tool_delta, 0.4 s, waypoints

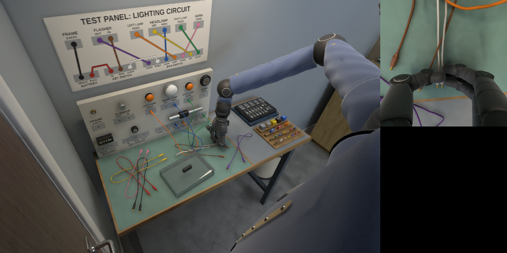R 181 907 855, -1 100 0, -34 -1 94, 0, tips 0 -7 153, 15 6 161, -15 11 160. Base. Camera 912, 2 68 74, 100 -3 0

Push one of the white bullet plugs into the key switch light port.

R499500508500500500501t500496504i500495497m500497498 B500500500
